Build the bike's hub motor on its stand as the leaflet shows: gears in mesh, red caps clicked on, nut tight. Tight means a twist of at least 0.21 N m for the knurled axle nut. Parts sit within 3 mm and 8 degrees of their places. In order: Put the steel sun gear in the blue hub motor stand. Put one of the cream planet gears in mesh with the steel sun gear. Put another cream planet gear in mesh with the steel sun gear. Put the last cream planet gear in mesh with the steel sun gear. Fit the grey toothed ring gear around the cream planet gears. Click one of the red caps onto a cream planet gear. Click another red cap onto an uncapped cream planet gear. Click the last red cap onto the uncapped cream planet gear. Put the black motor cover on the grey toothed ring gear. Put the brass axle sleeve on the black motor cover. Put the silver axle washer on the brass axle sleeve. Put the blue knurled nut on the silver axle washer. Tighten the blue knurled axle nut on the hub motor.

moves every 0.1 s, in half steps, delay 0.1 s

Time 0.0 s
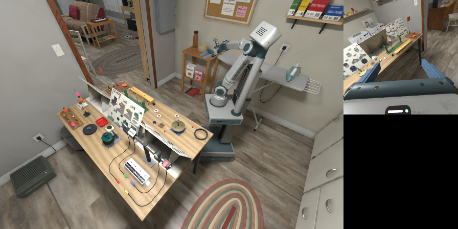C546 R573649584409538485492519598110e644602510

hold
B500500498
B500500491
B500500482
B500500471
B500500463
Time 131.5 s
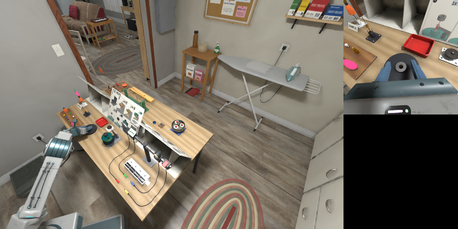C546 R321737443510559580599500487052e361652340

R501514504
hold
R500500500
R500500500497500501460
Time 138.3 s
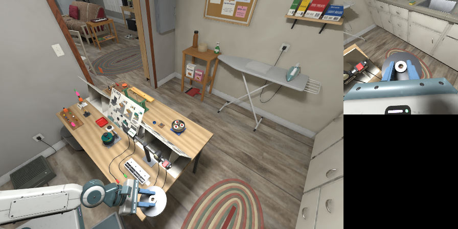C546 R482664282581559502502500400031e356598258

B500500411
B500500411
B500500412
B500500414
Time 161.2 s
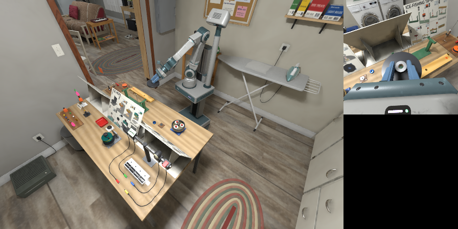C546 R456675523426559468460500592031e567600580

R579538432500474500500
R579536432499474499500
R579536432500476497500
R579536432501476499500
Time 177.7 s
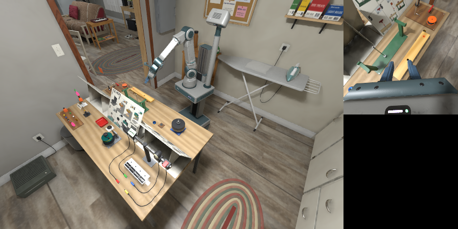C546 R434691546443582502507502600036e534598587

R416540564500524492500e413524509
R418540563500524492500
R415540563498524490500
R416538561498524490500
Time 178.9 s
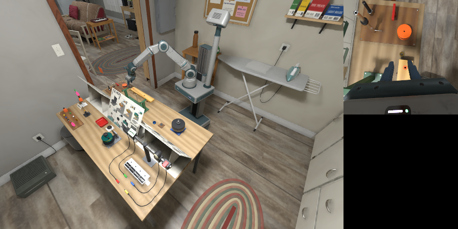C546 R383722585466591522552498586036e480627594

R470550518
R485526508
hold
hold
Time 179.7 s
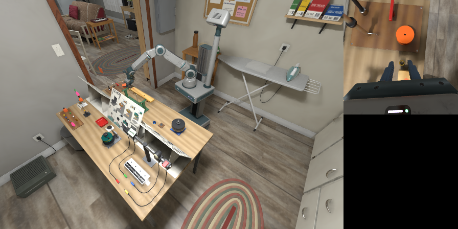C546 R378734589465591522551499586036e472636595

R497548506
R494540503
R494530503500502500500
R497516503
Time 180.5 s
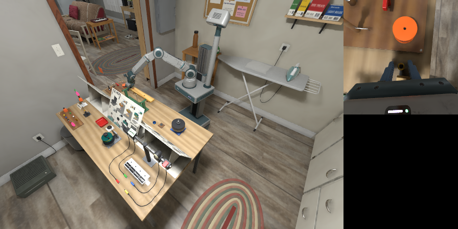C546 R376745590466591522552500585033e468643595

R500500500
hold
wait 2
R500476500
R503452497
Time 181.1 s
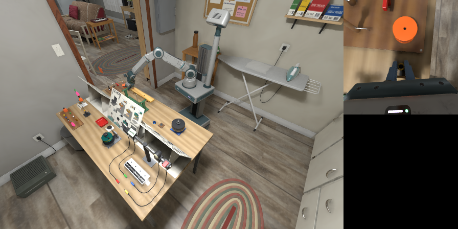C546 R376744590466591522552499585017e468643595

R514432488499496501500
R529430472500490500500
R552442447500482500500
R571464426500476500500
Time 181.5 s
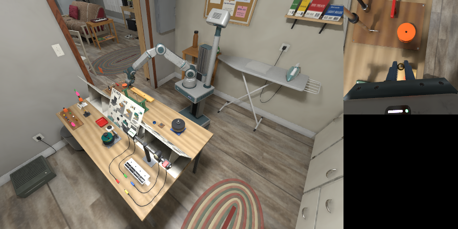C546 R379732587464591520549500587017e474634596

R579476417500472500500
R579478417501472499500
R579480417501472499500
R580482416500472500500
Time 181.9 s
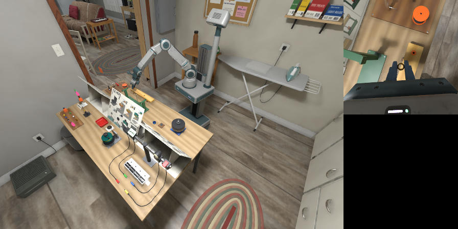C546 R397725568461591512529500596017e485622592

R582486417500472500500
R582488417499472499500
R580488419499472499500
R582488417500472500500
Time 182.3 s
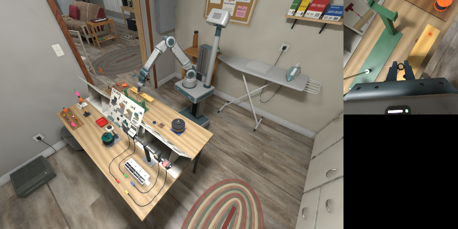C546 R412722553459591505511500599017e495615587

R582490417501472499500
R581492415501472499500
R580492416500472500500
R582490417500472500500
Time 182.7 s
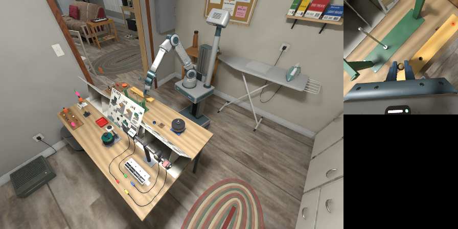C546 R432720532459591496488499599017e503610582

R583490419499470499500
R582490417499472499500
R582490417500472500500
R583490416500472500500
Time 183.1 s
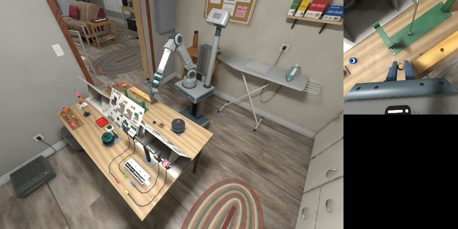C546 R447718517461591488470500595017e509607578

R583490419500472500500
R583490419500472500500
R583490416499470499500
R583490416499472499500
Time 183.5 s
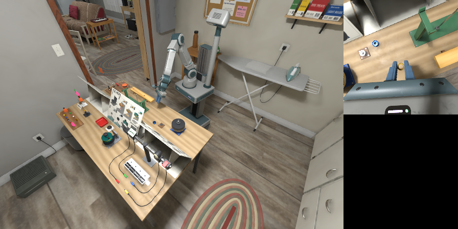C546 R467716497464591479448499585017e513607573

R583490419500472500500
R584490417500472500500
R583492419500472500500
R582490417500472500500
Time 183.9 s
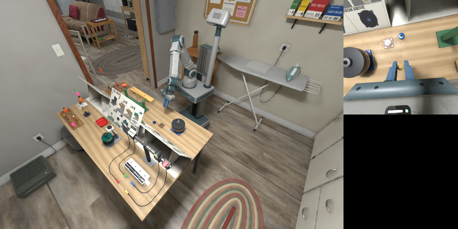C546 R485714478470591472431499573017e513608566

R583490419500470500500
R583490419499472499500
R583490419499472499500
R579490423500472500500
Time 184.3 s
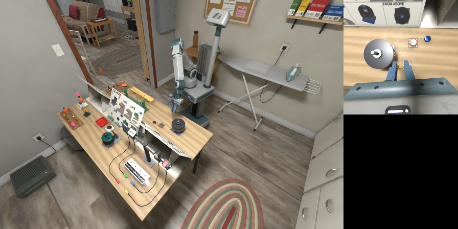C546 R503712461476591467418499557017e512612557

R564492439500478500500
R544494459499486499500
R522496479499492499500
R507498493
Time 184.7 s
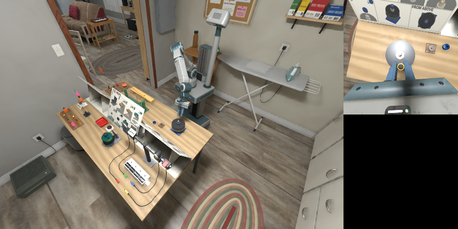C546 R515710449482591464410499544017e512617548

hold
hold
R486500479
R474502460
R473512461
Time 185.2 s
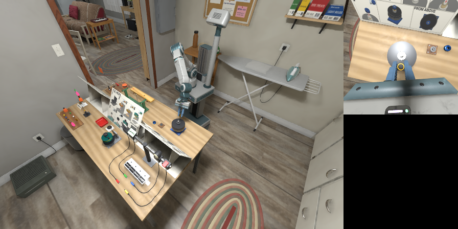C546 R514710447482591463410499543017e511619547

R483516477
R494510489
hold
R500500500500502500500
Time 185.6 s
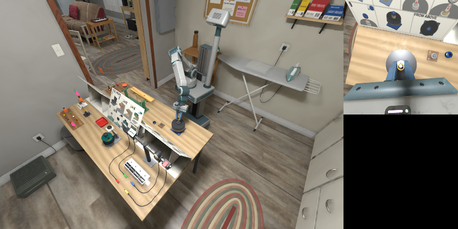C546 R510713441482591464410499543017e508623542

R500498503
hold
hold
hold
R500502500
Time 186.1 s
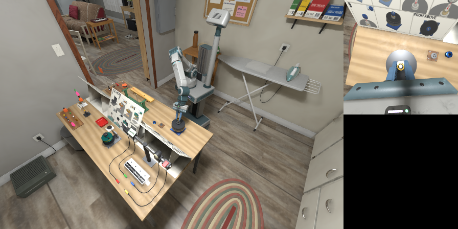C546 R510713441482591464410499544017e509623542

R501506499
R503508500
R501510501
R501510501
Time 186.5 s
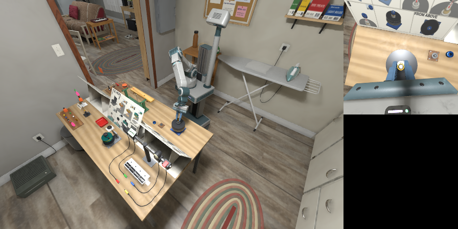C546 R511714441482591464410499544017e509624541

R500510500
R500510500
R500510500
R500510500
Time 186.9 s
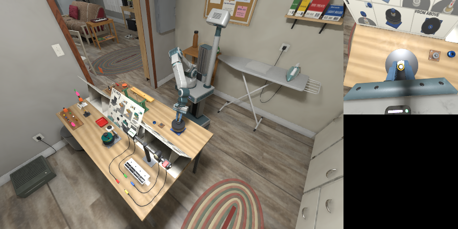C546 R511716441482591464410499544017e509624541

R500512500
R500512500
R500510500
R500510500
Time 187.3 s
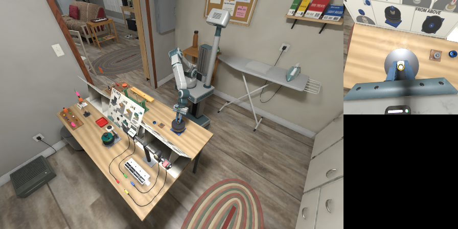C546 R511719441481591464410499544017e508625540

R500510500
R500510500
R500512500
R500510500
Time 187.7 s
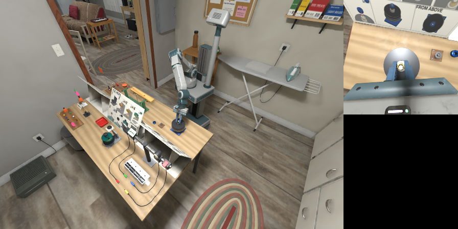C546 R511721441482591464410499544017e508626539

R499510499
R499508499
hold
hold
R500500500
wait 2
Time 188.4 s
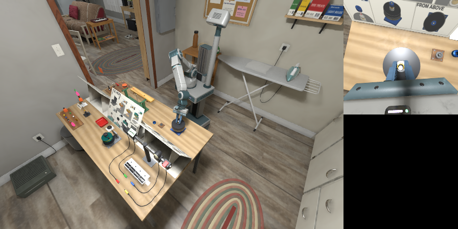C546 R511722441482591464410499544017e508626538

hold
R500500500500500500515
R500500500500500500510
hold
hold
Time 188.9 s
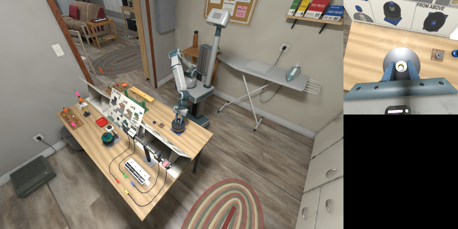C546 R511722441481591464410499544027e508626538

R500494503
R505480510
R504462520499500501517
R494444530496502502500
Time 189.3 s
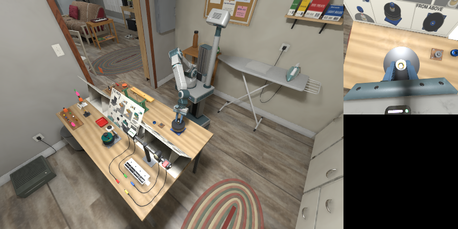C546 R511720442481591464410499544027e509625539

R473442535490504505500
R436458534485508508500
R409480531481510512500
R396500530479510514500
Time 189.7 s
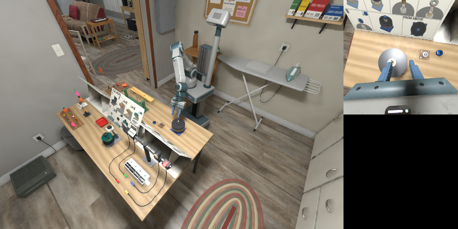C546 R502709449476587457412499548044e511616550

R409516528479510514500
R433532520482510511500
R457542512485508508500
R465546511488506508500
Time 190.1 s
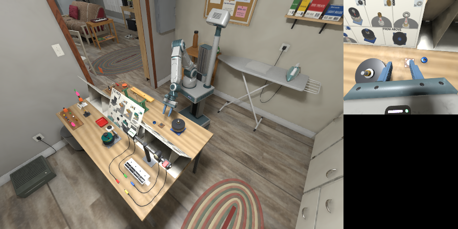C546 R485714455465577447416499554044e514613554

R468554511489506509500e463526485
R472560507486508509500e422544491
R475560504482508508500
R482550502483506509500
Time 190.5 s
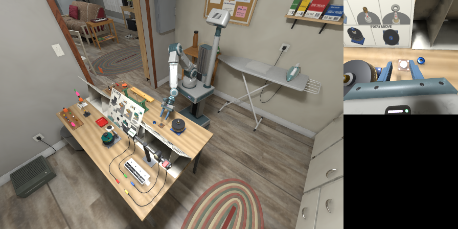C546 R478726457458570443419499558044e508618550

R489540500488504508500
R494524500
hold
hold
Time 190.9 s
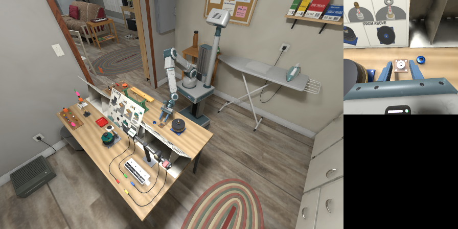C546 R476733457454564439420500560044e497627548

hold
R494512492500502500500
R489526485
R489534482
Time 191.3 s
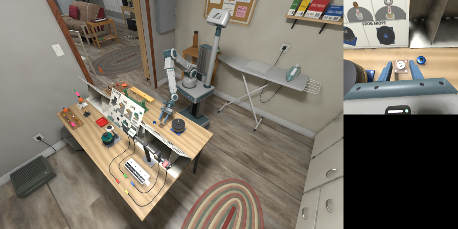C546 R476735456453564439421500561044e496628547

R489532485
R492528488
R495524493
R497512497
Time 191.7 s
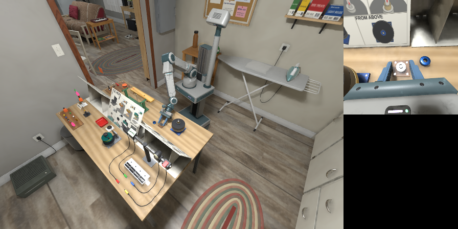C546 R474741453453564439421500561044e493634543

hold
R500500500
R501500501500500500460
R500500500499500499460
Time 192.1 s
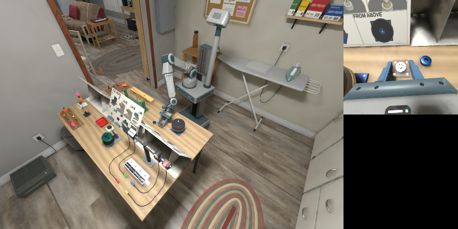C546 R473743453453564439421500561044e492636542

R500498500499500499460
R500500500500500500490
R500500500501500501490
R500500500500500500490
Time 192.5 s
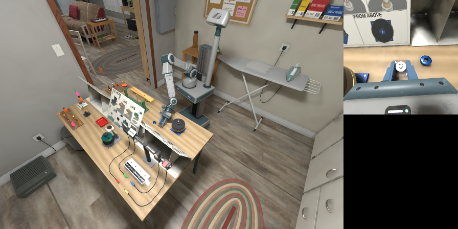C546 R473743453454564439421500561026e492636542

hold
hold
hold
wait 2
R500478500
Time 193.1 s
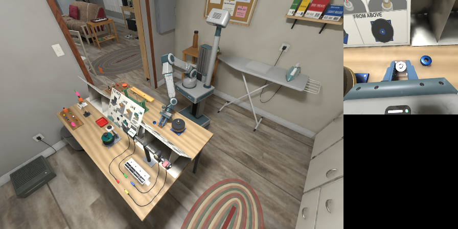C546 R473743453454564439421501561026e492636542

R503456500
R516432501500492500500
R531422499500484500500
R555426496501474501500
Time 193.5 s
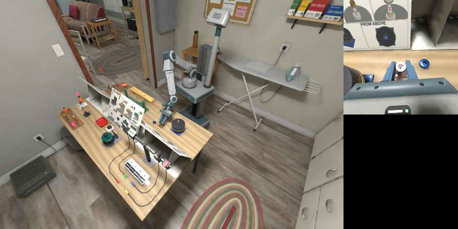C546 R475734452455564438419501559026e496630546

R579438494500466500500
R592448495500464500500
R596454496500462500500
R597456495500462500500
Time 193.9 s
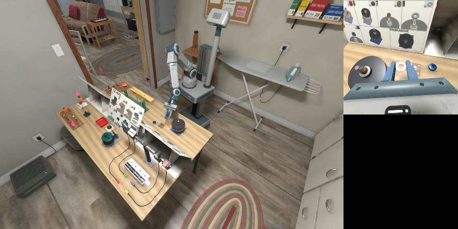C546 R487722452467564431410500543026e503619553

R592460495500464500500
R573468497500470500500
R551478498499480499500
R525488499499490499500
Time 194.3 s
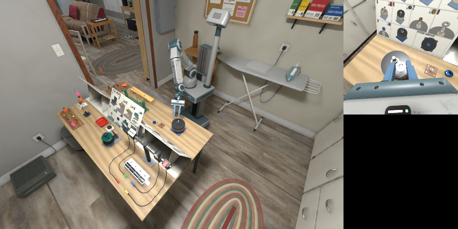C546 R509712451488564424401500515026e508614558

hold
hold
hold
hold
R499500486
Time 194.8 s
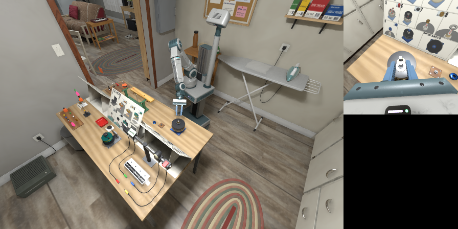C546 R512711451492564424401500511026e507614559

R497502470
R497504459
R496506461
R497512473
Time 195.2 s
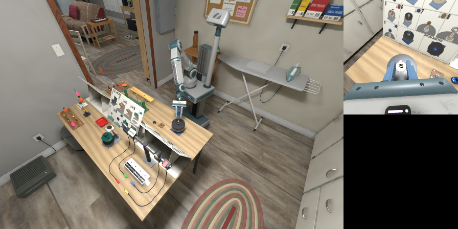C546 R512711445492564424401500511026e508615555

R498514487
R498508496
hold
hold
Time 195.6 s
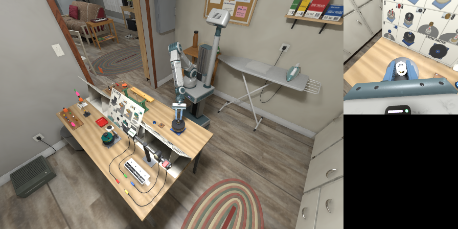C546 R511714441492564424401500511026e507618551

hold
R500504503501500499500
R500508503
R500510500
R499510499
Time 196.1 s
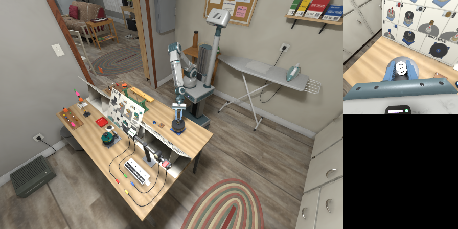C546 R511715442492565424401501511026e507618551

R500510500
R500512500
R500514503
R499514501
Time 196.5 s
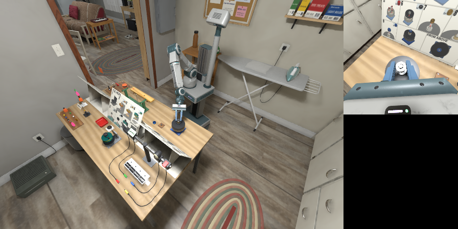C546 R511717441492564424401501511026e505620550

R499510501
R500512503
R500512503
R500510503
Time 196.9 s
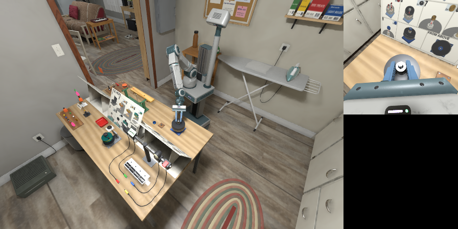C546 R511720441492564424401501511026e503622549

R499506501
hold
hold
R500500500500500500500
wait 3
R500500500500500500514
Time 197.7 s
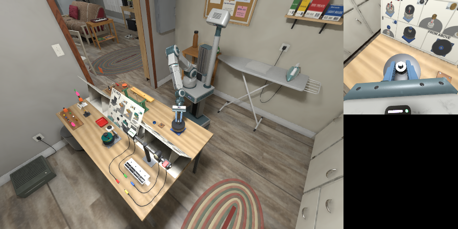C546 R511720441492564424401501511026e502623549

R500500500500500500509
hold
hold
R499494504
R499478516
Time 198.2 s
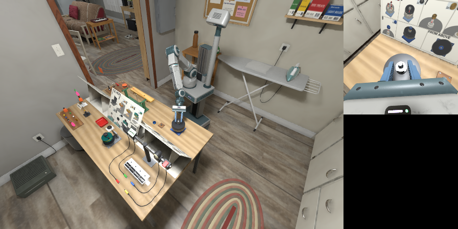C546 R511720441492564424401501511035e502623549

R496468528504500501512
R486474539514498499500
R476490541523498499500
R470504532525498499500
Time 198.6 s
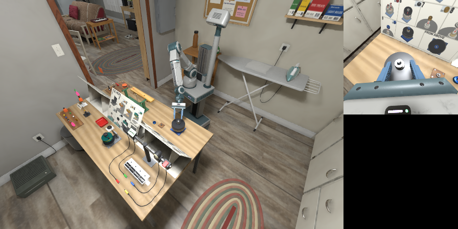C546 R510716447493568427401500510047e508616554

R471512525525498499500
R461518521527500497500
R443524524527502497500e544506464
R422530523525502499500e507518463
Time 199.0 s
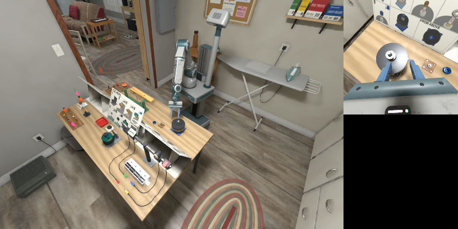C546 R503717453495580440400500509047e525611550

R406538519523504499500
R420536513524504498500
R445530515531502496500
R467522516535502497500
